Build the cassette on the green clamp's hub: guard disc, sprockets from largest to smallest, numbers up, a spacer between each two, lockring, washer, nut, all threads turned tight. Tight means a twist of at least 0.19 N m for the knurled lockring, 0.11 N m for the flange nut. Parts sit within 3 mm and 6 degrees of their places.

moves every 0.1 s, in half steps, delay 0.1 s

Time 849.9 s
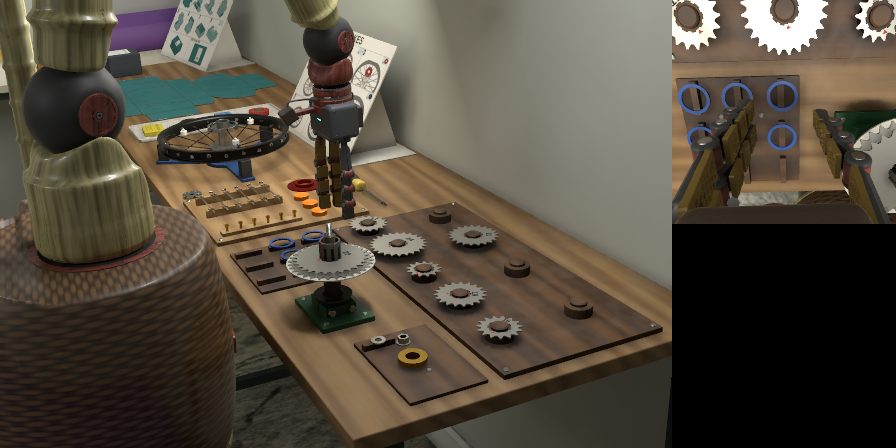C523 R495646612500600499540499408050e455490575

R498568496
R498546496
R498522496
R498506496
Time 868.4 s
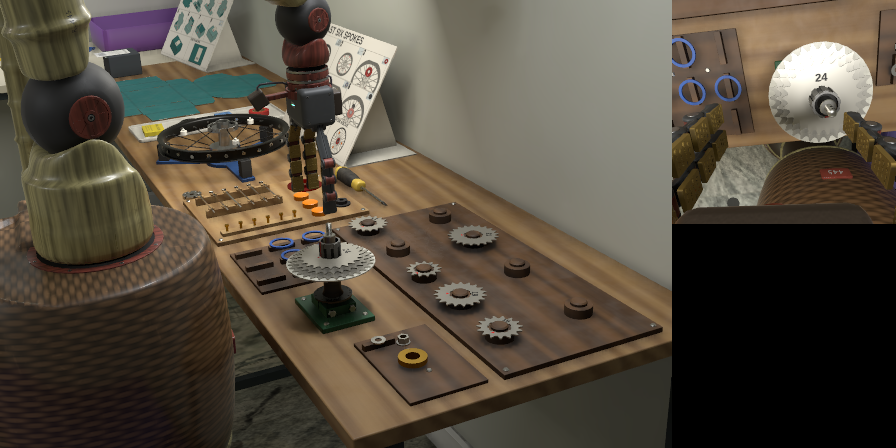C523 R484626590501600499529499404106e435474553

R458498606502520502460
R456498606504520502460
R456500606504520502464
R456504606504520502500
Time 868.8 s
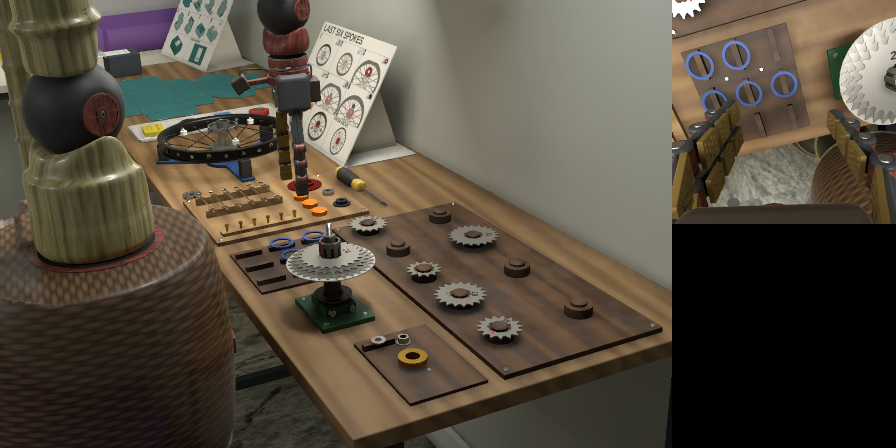C523 R477626609501600499517498401077e434476561

R461518599502520502500
R466546587502520502500
R473574564502520502500
R484598532504520502500
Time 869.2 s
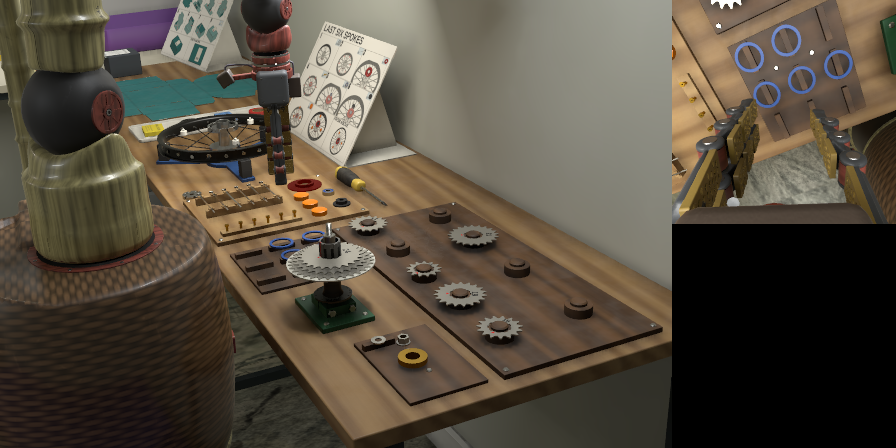C523 R469631630501600499503498400050e435481575

R493604507504516500500
R497598494504512500500
R498578496504508500500
R498554496
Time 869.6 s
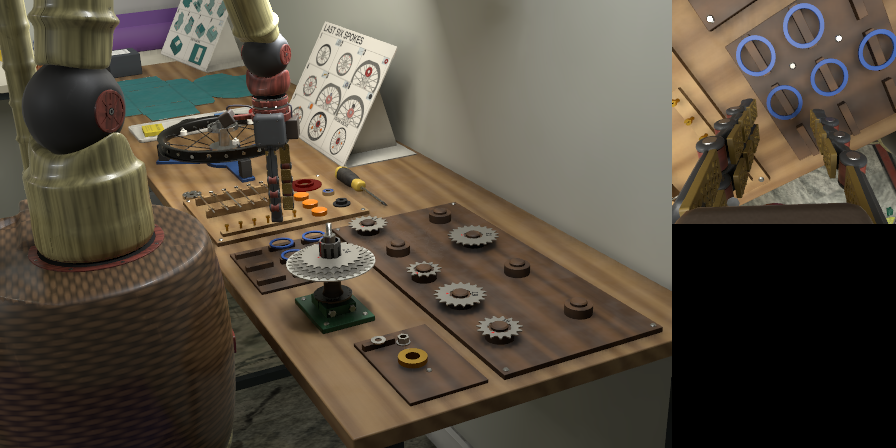C523 R467654635500600499490499400050e442495591

R498528496
R498510496
hold
R500498498500500500500
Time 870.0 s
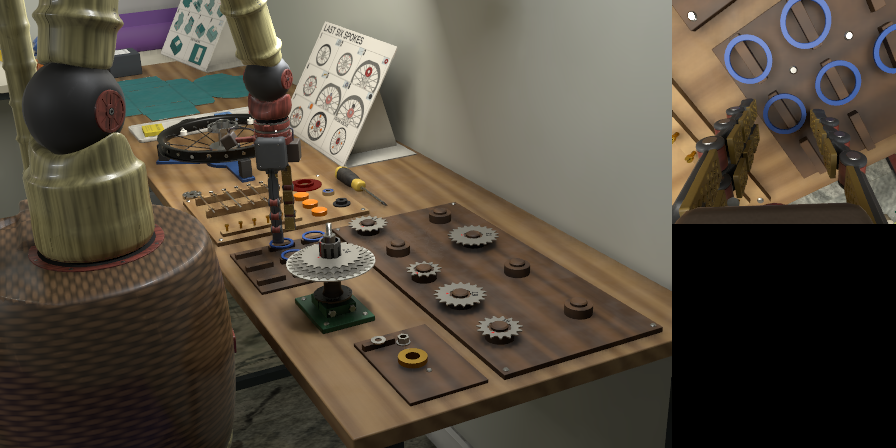C523 R467659635500600500489500401050e443498593

hold
hold
R500504498
R500512496
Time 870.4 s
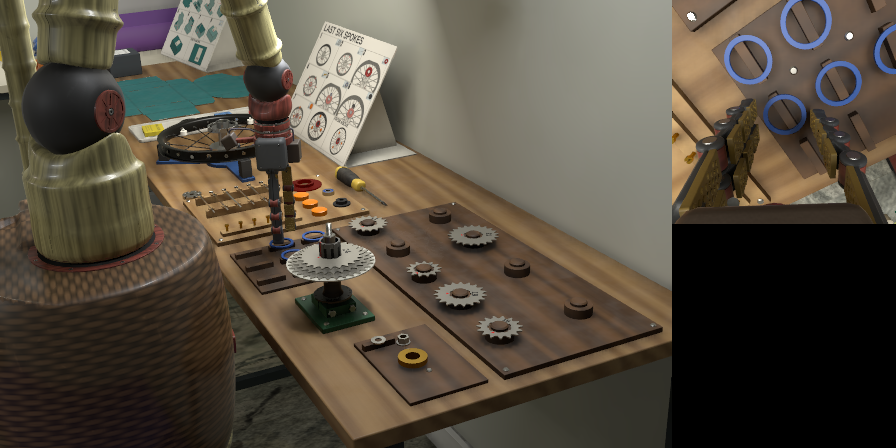C523 R467660635500600500489500401050e444498593

R500518496
R498514498
R498506498
hold
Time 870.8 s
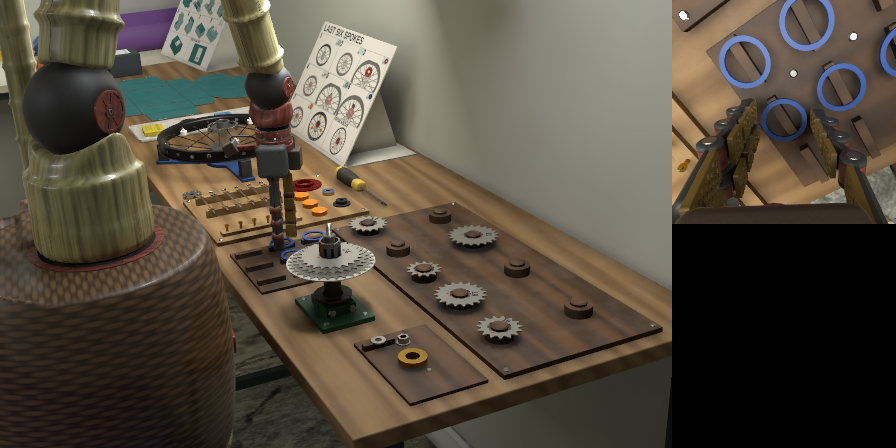C523 R467663635500600500489500401050e445500595

hold
R500496498500500500488
hold
hold
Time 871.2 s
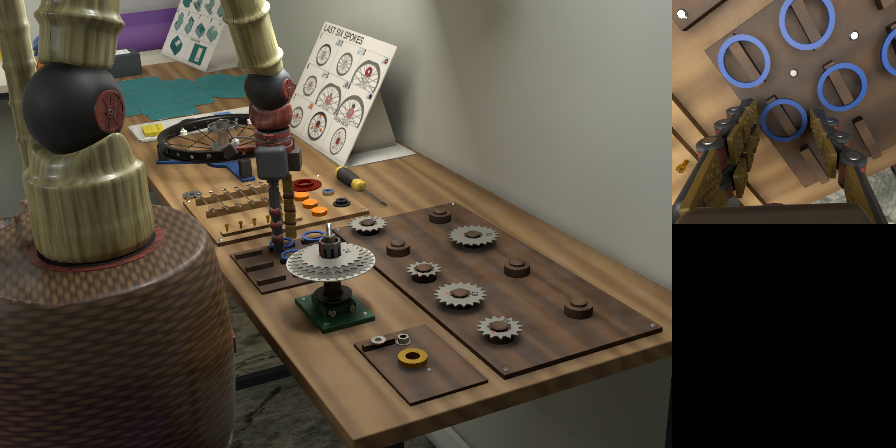C523 R467663635500600500489500401050e445500595

hold
hold
hold
hold
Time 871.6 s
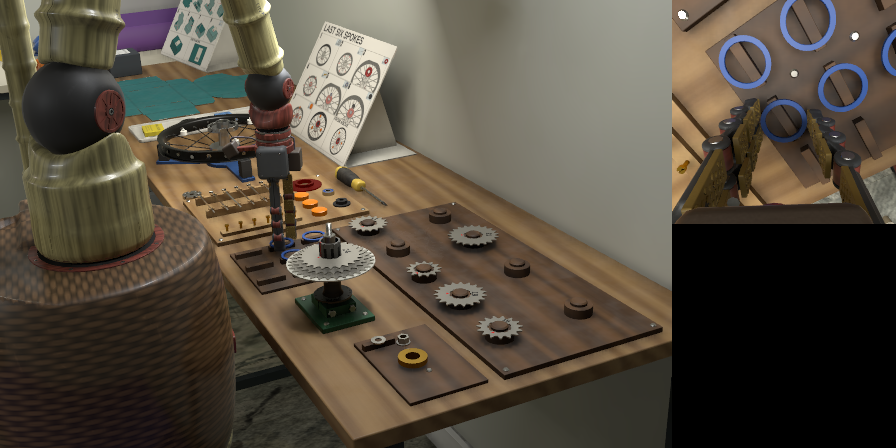C523 R467663635500600500489500401043e445500595

hold
R498494498500500500494
R498484498
R500468496
R506450481502494500500
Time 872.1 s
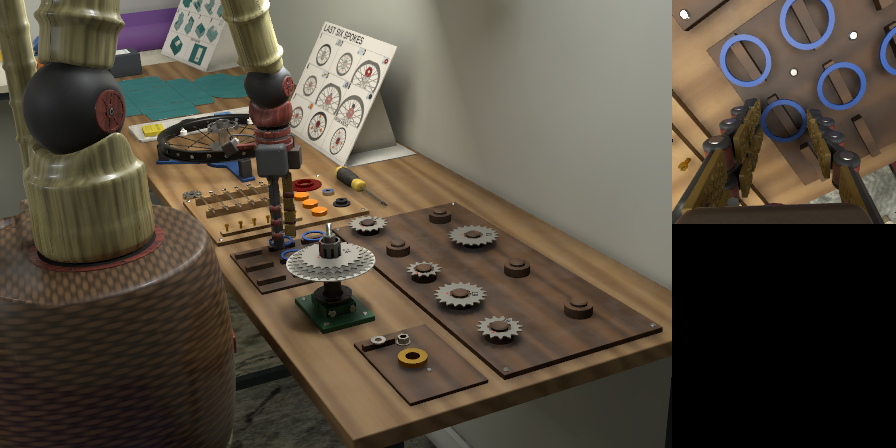C523 R467662635500600500489500401043e444500595

R514438462500486500500
R521436441500482500500
R526438427500482500500
R529440420498480500500
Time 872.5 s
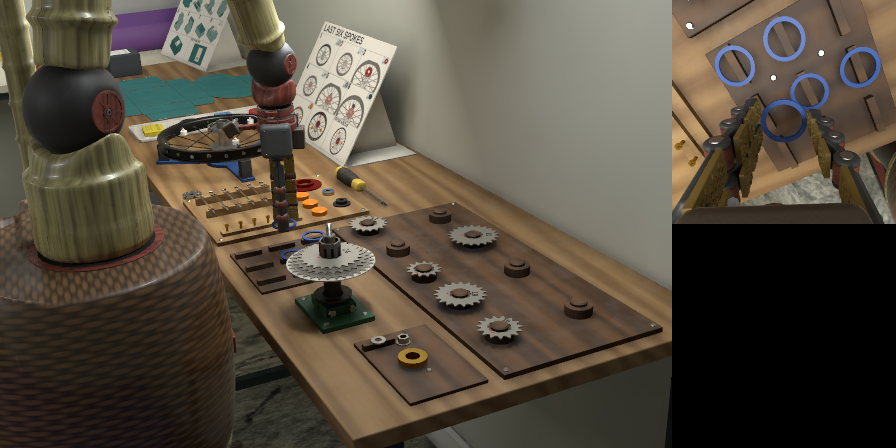C523 R471648624500600501501501400043e442488581

R531440418498480500500
R529440418498480500500
R529442418498480500500
R529442418496480498500
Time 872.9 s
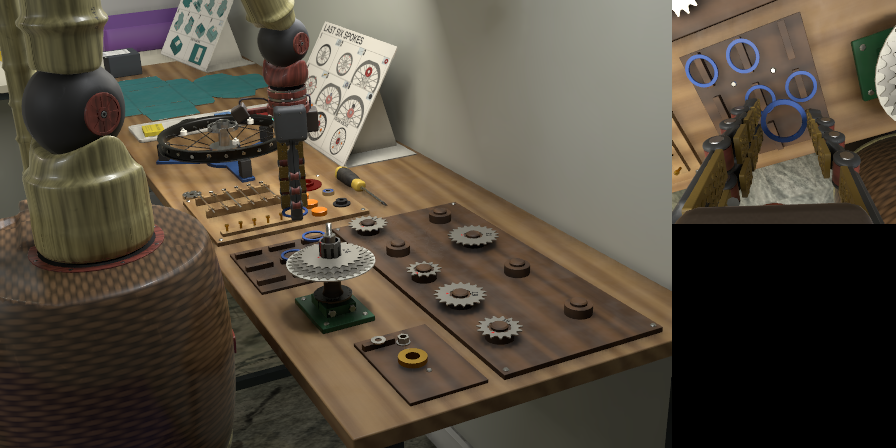C523 R477637607499600502515502401043e440480565

R531442418498480498500
R530446414498480498500
R532452410498480500500
R534466408496480500500
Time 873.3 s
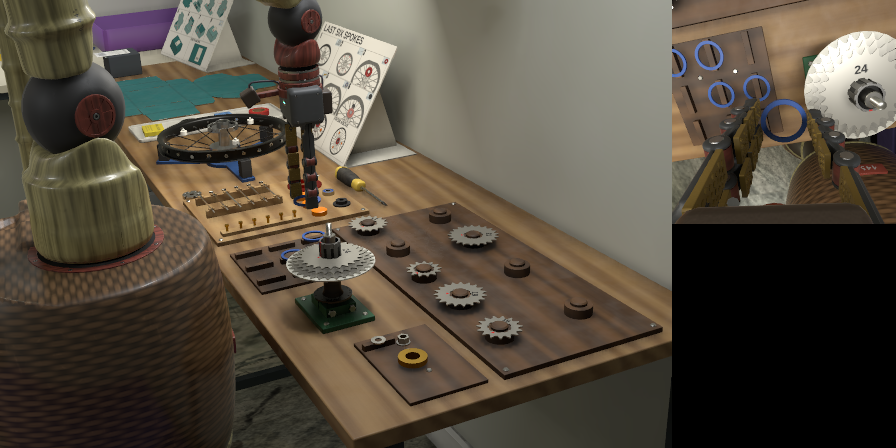C523 R483626590500600502530502404043e434474551

R534482408496482500500
R529506420496486498500
R523526437498490498500
R512542464
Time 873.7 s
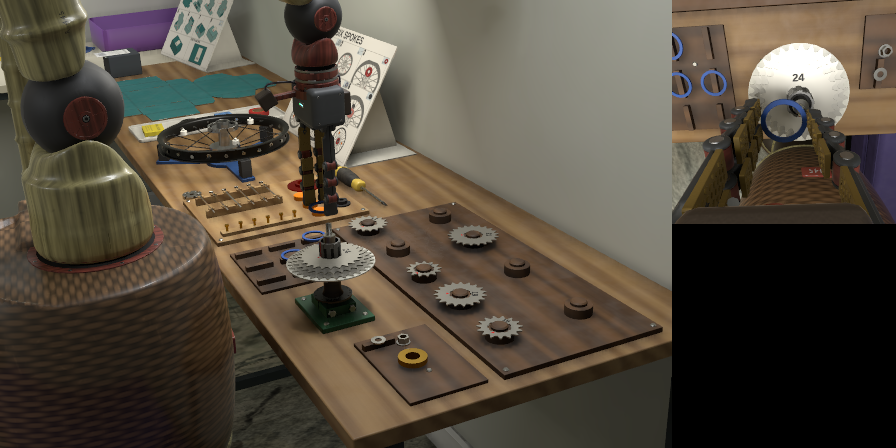C523 R489625575499600501539501408043e434473546

R502546486
R500538498
R498526498
hold
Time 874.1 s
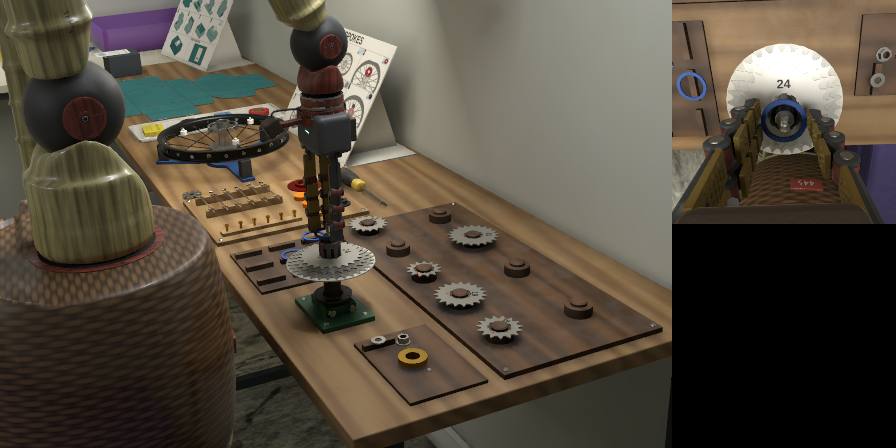C523 R490634572500600500540500408043e441476548

R498502496
hold
hold
hold
R500502498
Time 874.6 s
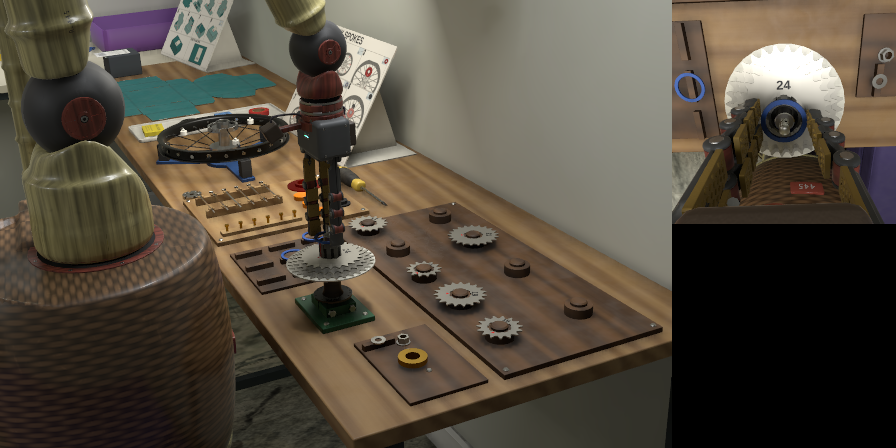C523 R490635572500600500540500408043e442477549

R500504496
R500504496
hold
R500498498
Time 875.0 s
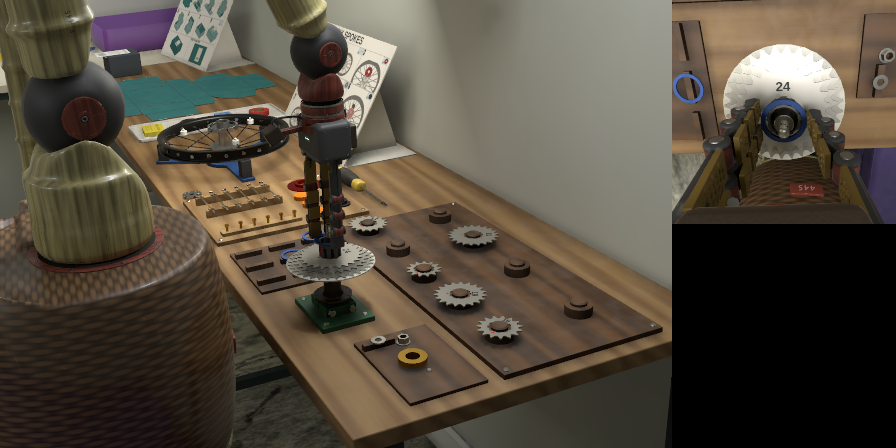C523 R490636572500600500540500408043e443477549

R500498498
R500504498
R498508498
R498508498
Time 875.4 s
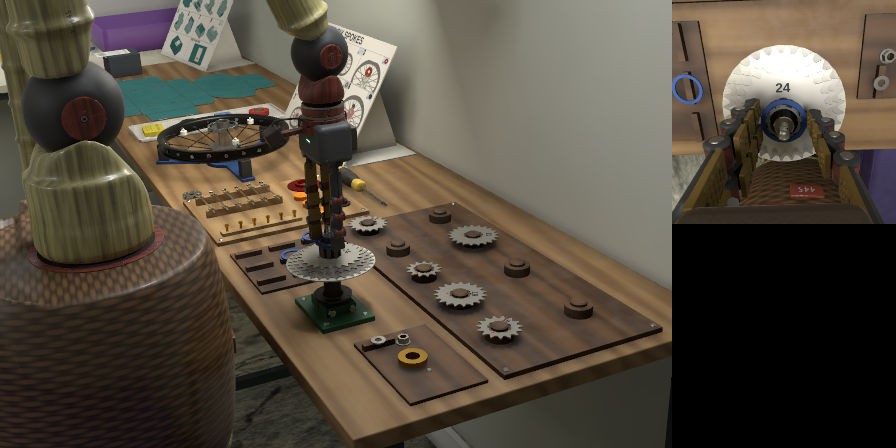C523 R490638572500600500540500408043e445478550

R500508498
R500508496
R498510496
R498510498
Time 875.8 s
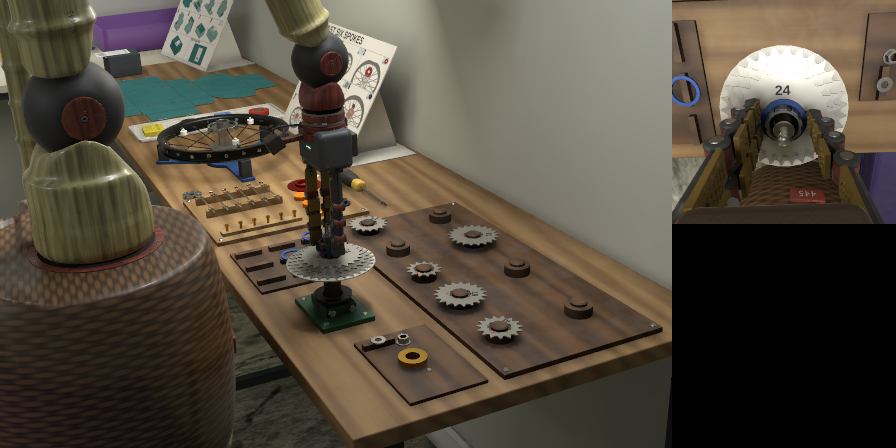C523 R490640572500600500540500408043e446479551

R498510498
R500506498
hold
hold
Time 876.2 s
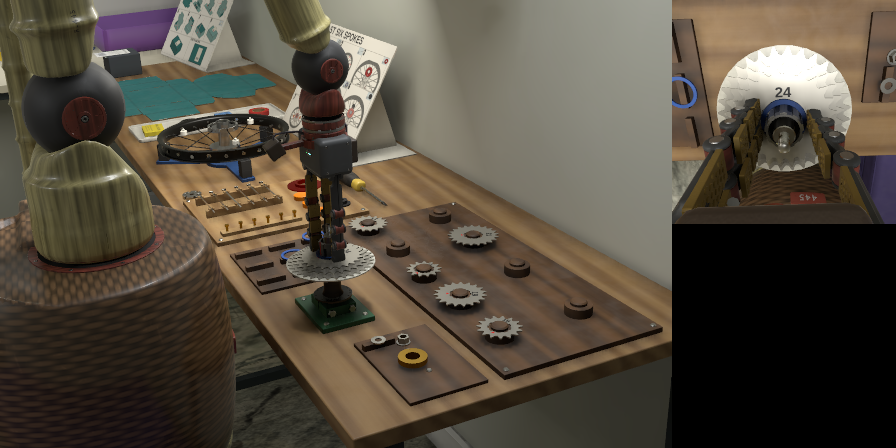C523 R490642572500600500540500408043e448480551

R498498496500500500510
hold
hold
hold
R500498498
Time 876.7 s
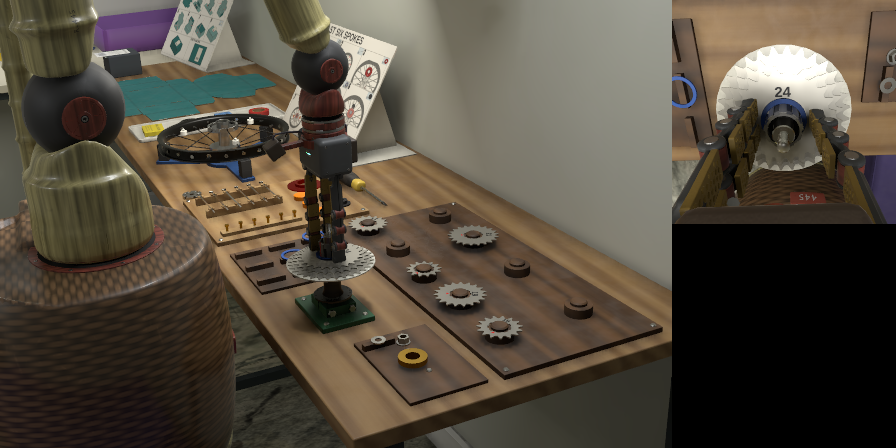C523 R490642572500600500540500408053e448480551

hold
R500494498
R500476498
R500452498
R498434498
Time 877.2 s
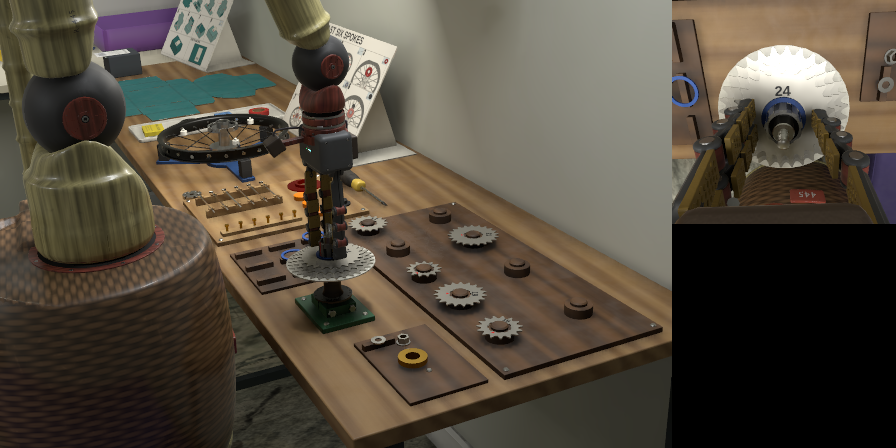C523 R491638572500600500540500408053e444478550

R500426500500500500540
R527436521500506500540
R558454546500514500540
R580480565500518502540
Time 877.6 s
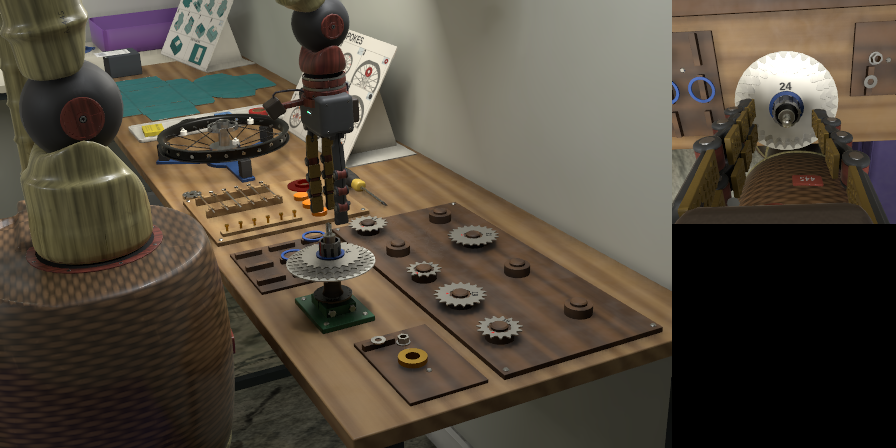C523 R496625577501600500536500407056e439474548

R587502573500518502540
R585520573500518500535
R580530569500518498500
R578538565502518498500
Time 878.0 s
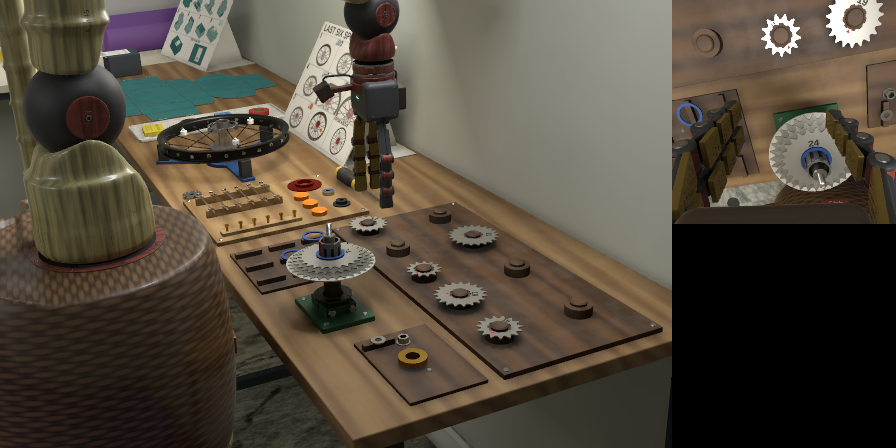C523 R512627590499600499525499403084e450479555

R578542565502516498500
R578544565502518498500
R578546565502518498500
R578546565504518498500
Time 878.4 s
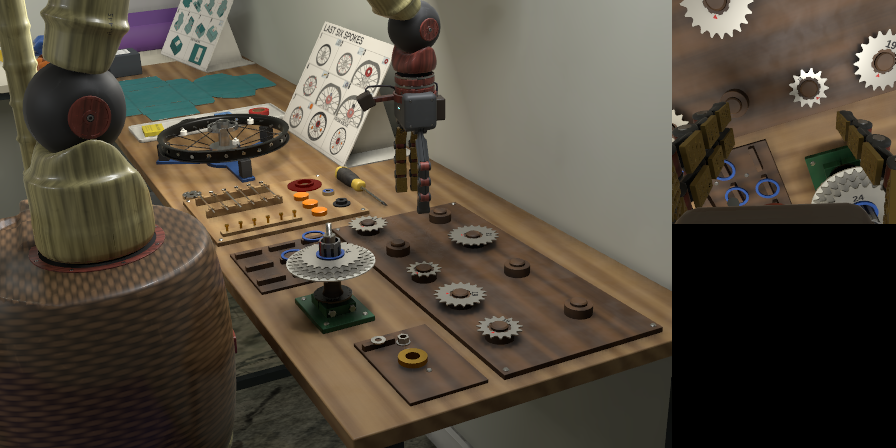C523 R531638607499600499510499401098e470494570

R578546565504518498500
R580546565502518496500
R578548563502516496500
R563550553502512498500
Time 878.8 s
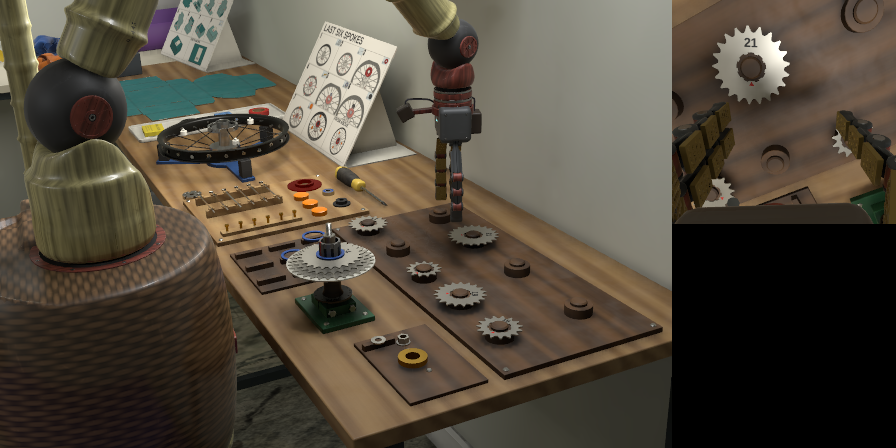C523 R546647619499600499499499400098e480505577

R547552539502508498500
R524544519
R507532505504502498500
R498514496
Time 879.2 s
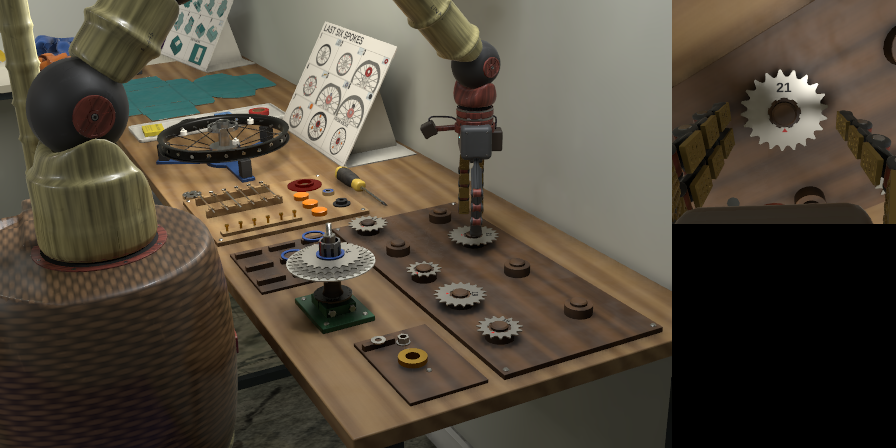C523 R554658627499600499494499400098e488519584

hold
R500496498
hold
R500498498
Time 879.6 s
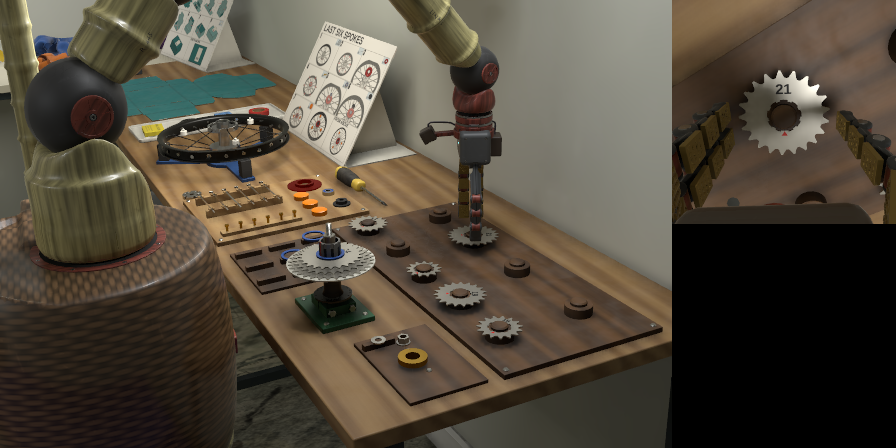C523 R554659626500600500493500400098e488520584

hold
R500500496
R500508496
R500514496
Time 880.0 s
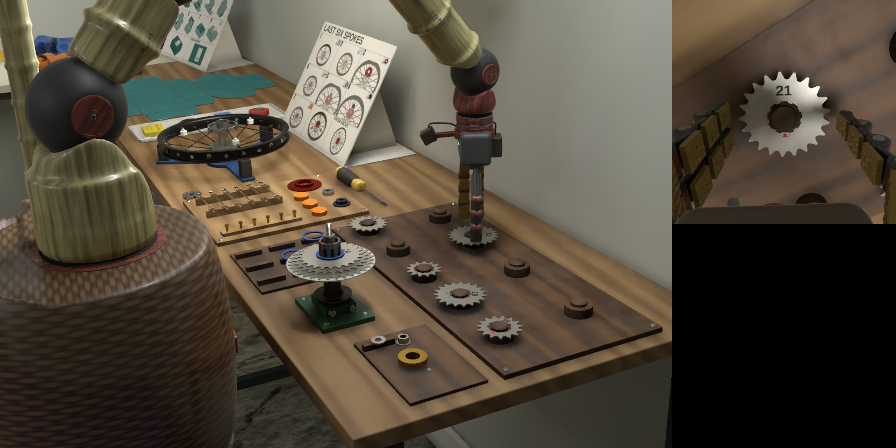C523 R555660626500600500493500400098e489521584

R500514498
R500508498
hold
hold
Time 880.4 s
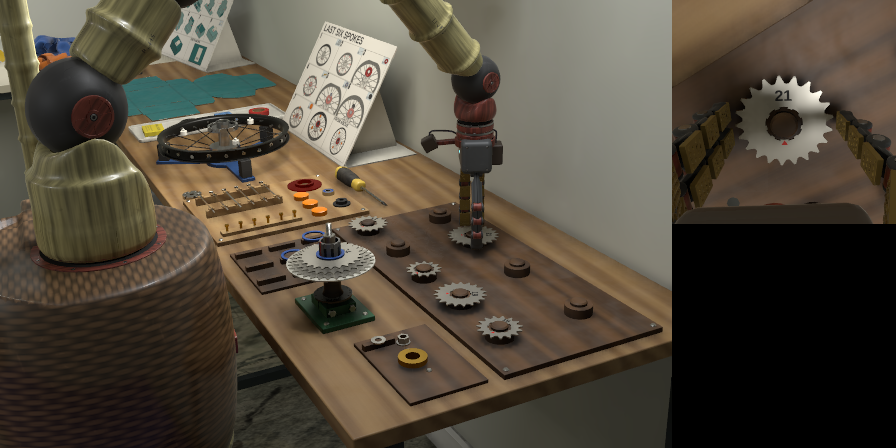C523 R555663626500600500493500400098e490523585

R498496498500500498485
hold
R498496498500500500500
hold
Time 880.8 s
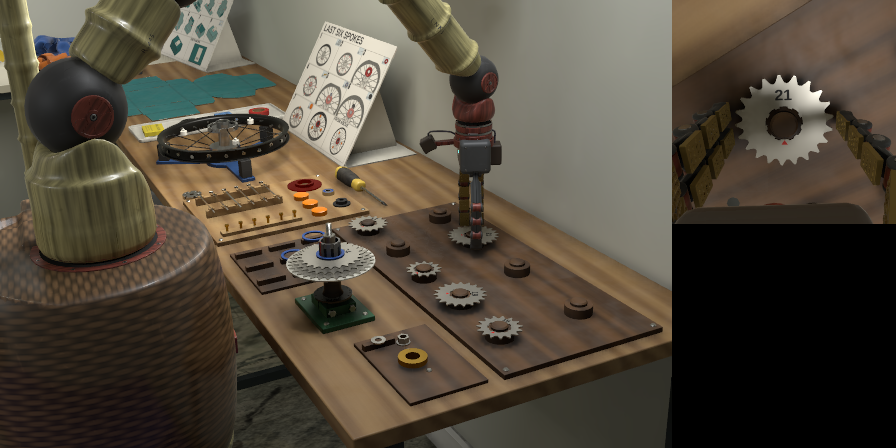C523 R555663626500600500493500400096e489522585

hold
hold
hold
R498484496500500500493
R498470496500500500504
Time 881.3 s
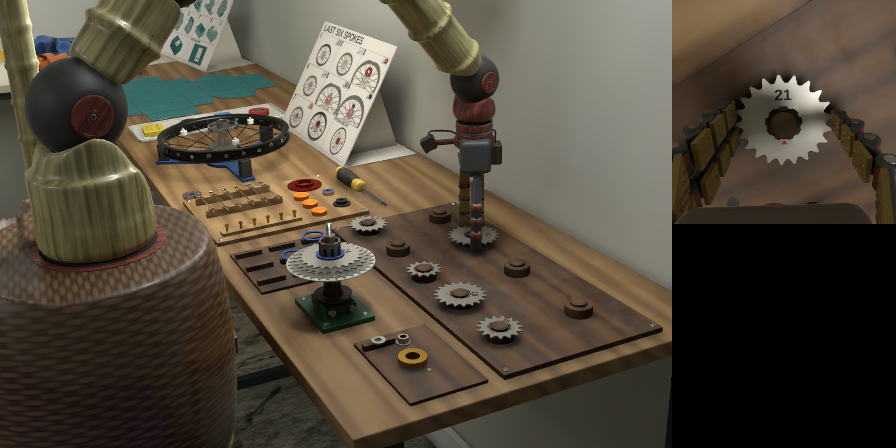C523 R555662626500600500493500400088e489522585

R486452485500496500500
R467442472500490500500
R447438456500486500500
R433444443500484502500
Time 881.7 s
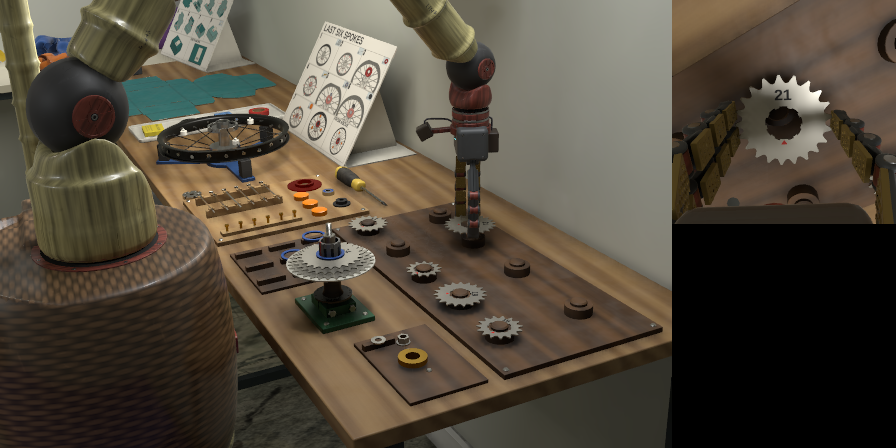C523 R550653623501600500498500400087e483511580

R426450436500484502500
R426452436498484502500
R426452436498482502500
R426450436498482502500
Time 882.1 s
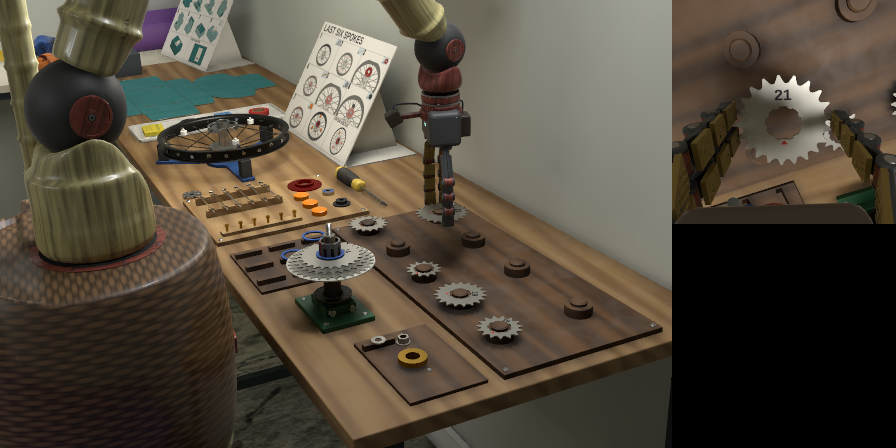C523 R535643610501600501510501400087e472496571

R426450436498484502500
R426450436498484502500
R424452434498484502500
R424452434498484502500
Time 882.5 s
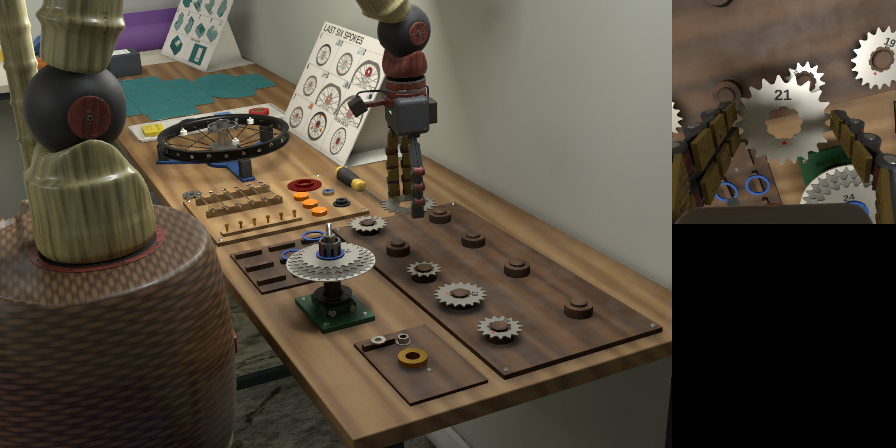C523 R520634597501600501522501402087e458484561

R424456434498484502500
R424462434498484502500
R422474431498482502500
R420486431498484502500
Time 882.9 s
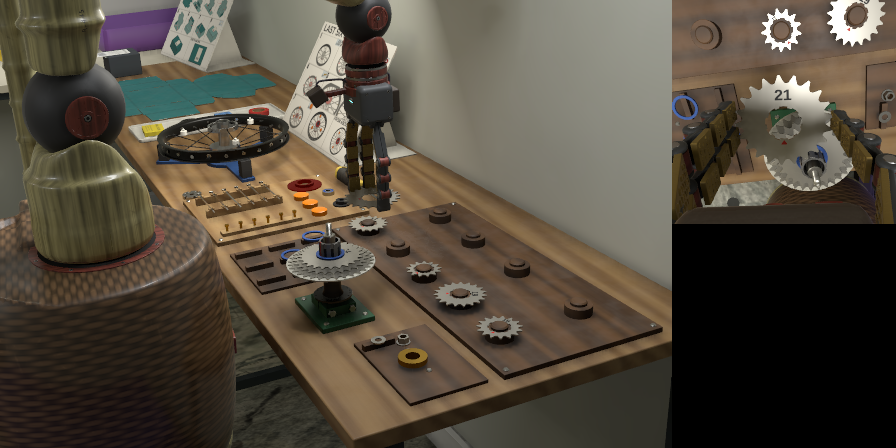C523 R504626584501600501533500406087e443476550

R431506440498488502500
R446524454498492502500
R469542473
R489550489500498500500
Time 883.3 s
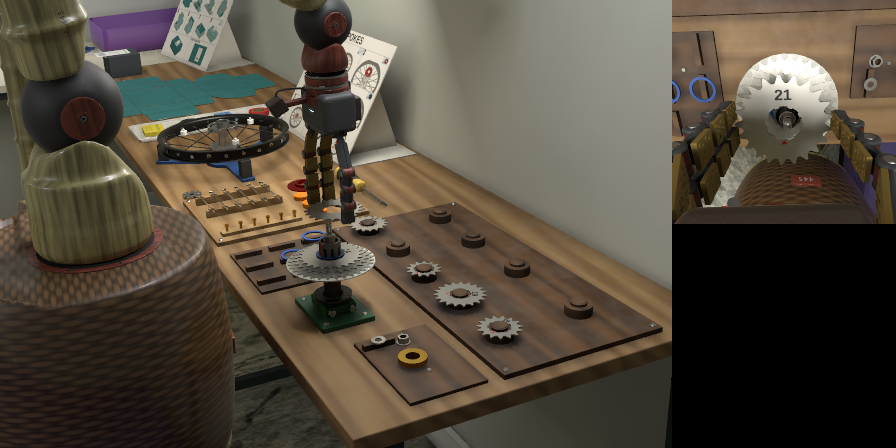C523 R491628573500600500541500409087e437474546

R498542496
R498526496
R498508496
hold
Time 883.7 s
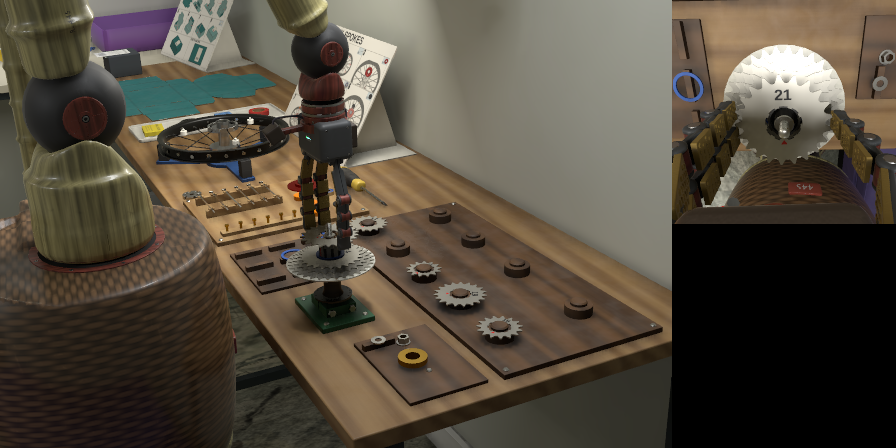C523 R490637572500600500541500409087e443478549

hold
R500498498
hold
hold
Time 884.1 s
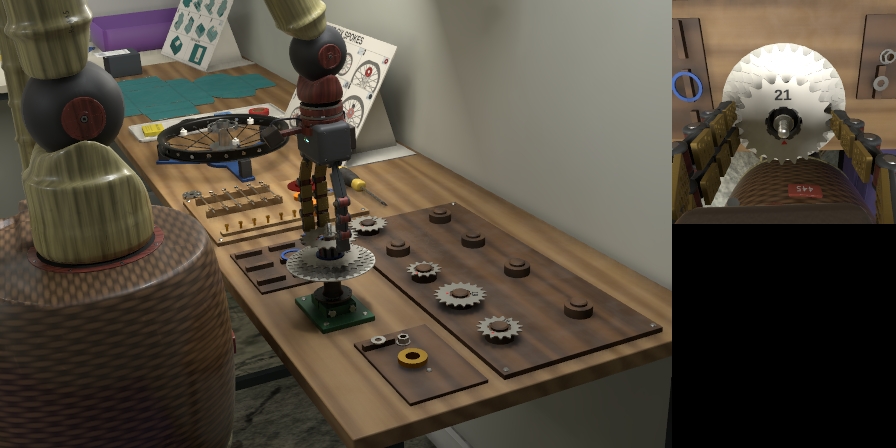C523 R490637572500600500541500409087e443478549

R498498498
R498502496
R498506496
R500504498
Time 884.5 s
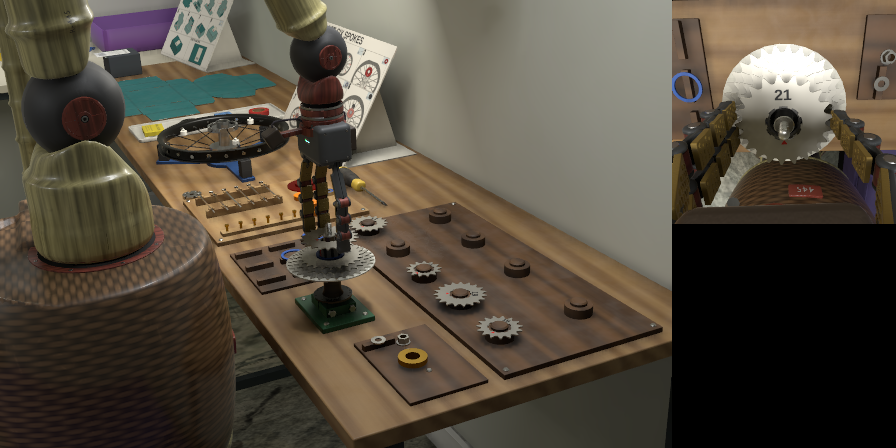C523 R490638572500600500541500409087e444478549

hold
hold
R500500498
R500504498
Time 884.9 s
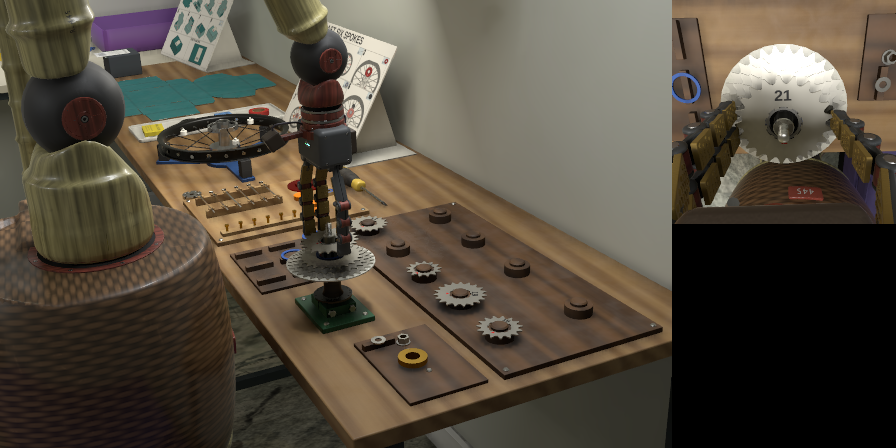C523 R490639572500600500541500409087e445479550

R498508498
R498508498
R500506498
R500508496
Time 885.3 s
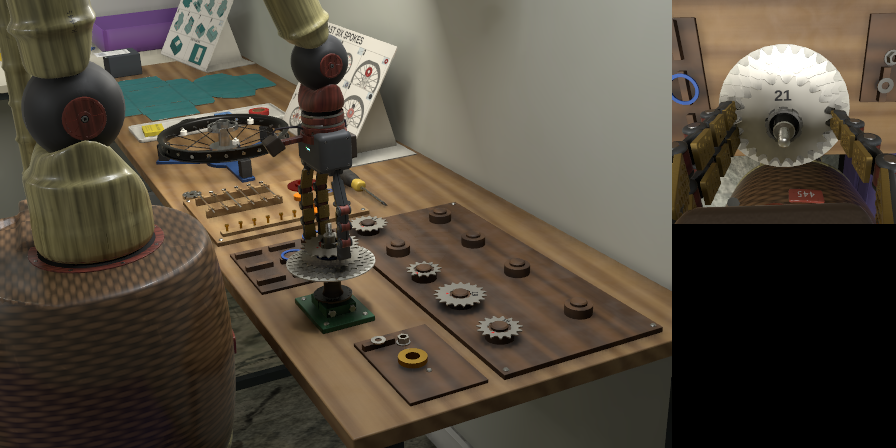C523 R490641572500600500541500409087e446480551

R498508496
R498508498
R498506498
hold
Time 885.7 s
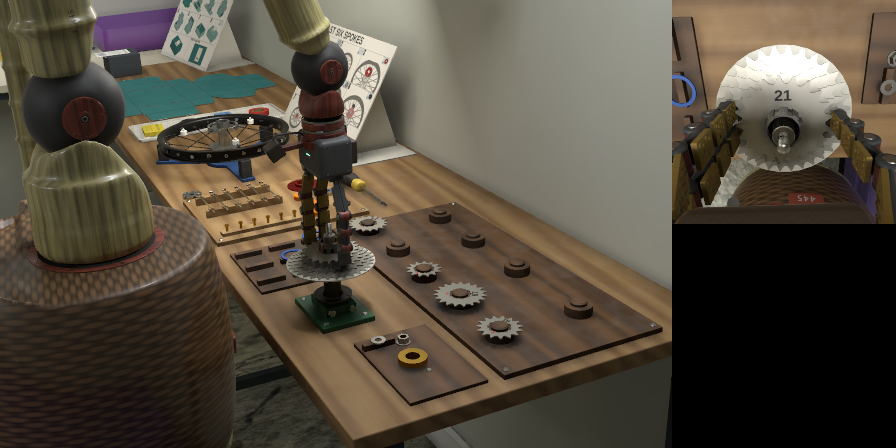C523 R490643572500600500541500409087e448481551

hold
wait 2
R500498496500500500510
R500498496500500500509
hold
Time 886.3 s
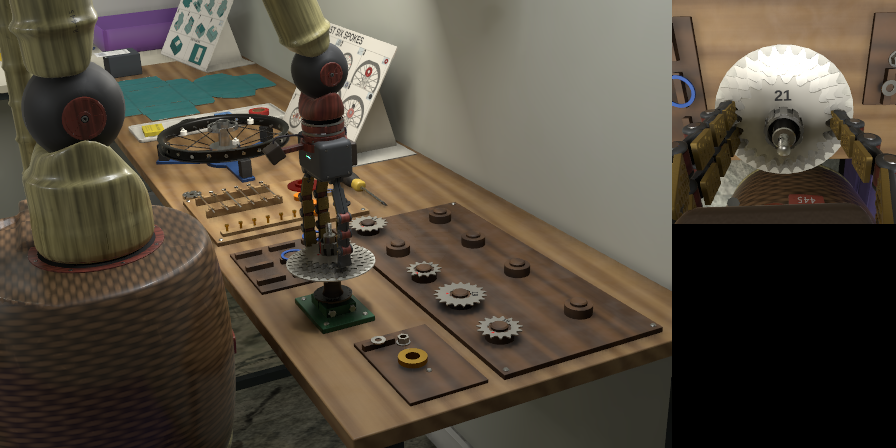C523 R490643572500600500541500409087e448481552

R498498498
hold
hold
R500488498
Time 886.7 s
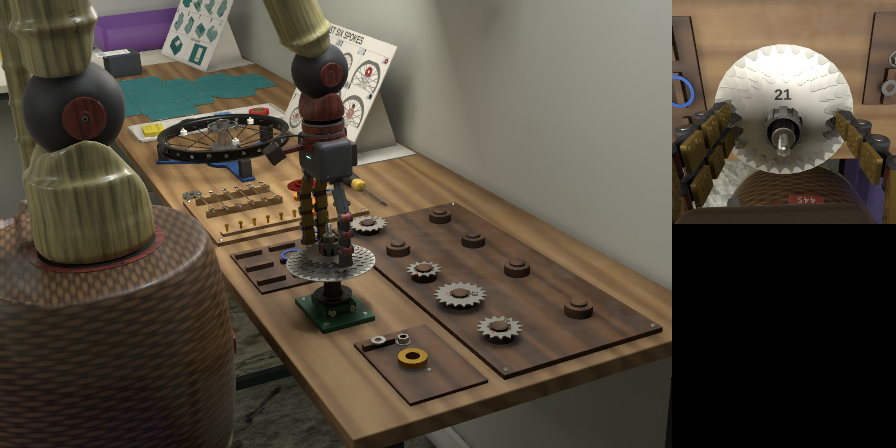C523 R490643572500600500541500409097e448481552

R500466498
R500444498
R500430498
R493432513500496500460
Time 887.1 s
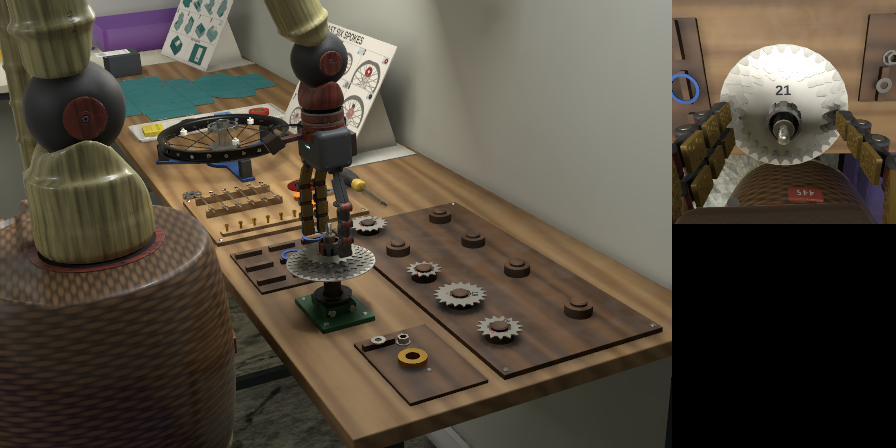C523 R490636572500600500542500409097e441476548

R481444546500488500460
R471462580500482502460
R465482599500478502500
R462496603500478502460
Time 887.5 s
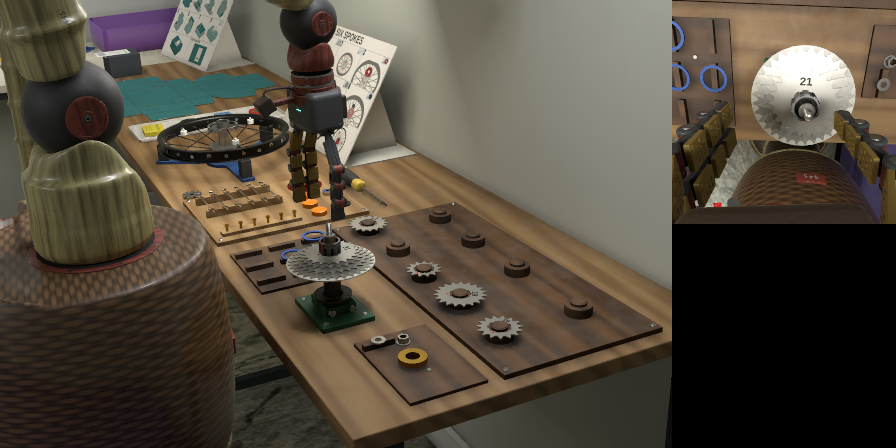C523 R486626583501600500550499413087e434474550

R462500603502478502500
R460500603502478502500
R459504601502478502500
R463524595504476502500
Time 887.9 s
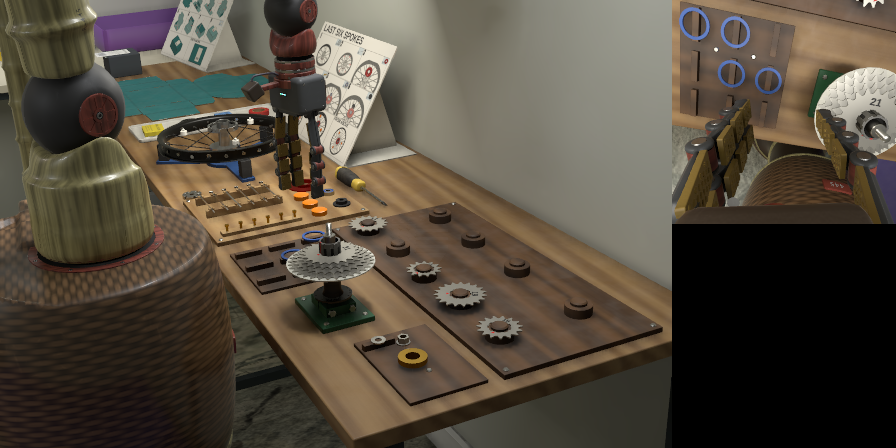C523 R479626603501600499561499421057e434475557

R471554578504476502500
R480582553502478502500
R489598523502478502500
R494602505504480502500
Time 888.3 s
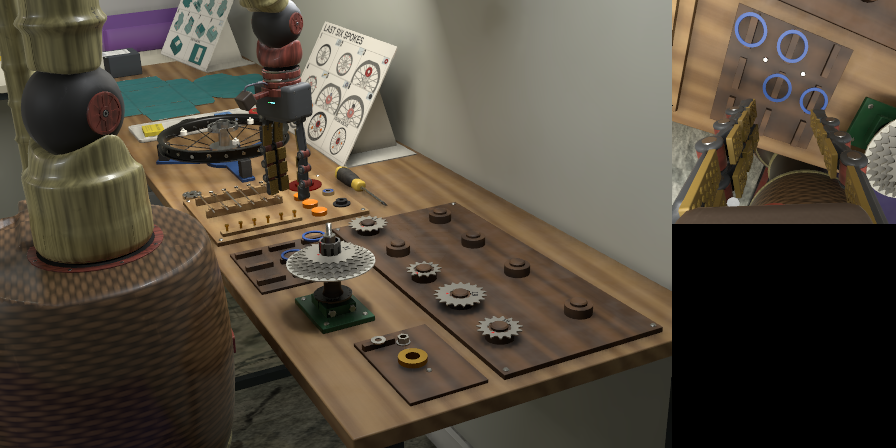C523 R473639620500600498575499433051e441485575

R498594496504486500500
R497574494504492500500
R496552496502496500500
R498528496
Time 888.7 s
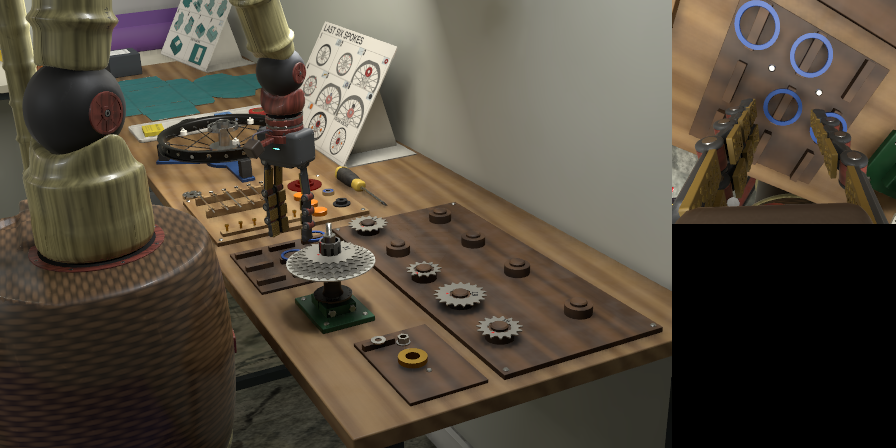C523 R473655620500600499580500440051e446493583

R498510496
hold
hold
R500498498
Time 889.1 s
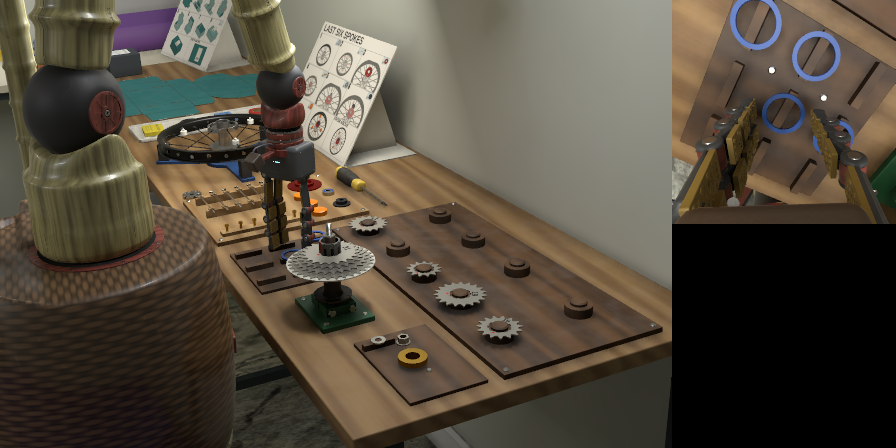C523 R473659620500600500581500441051e448496585

R500502500
R500510500
R498514498
R498516498
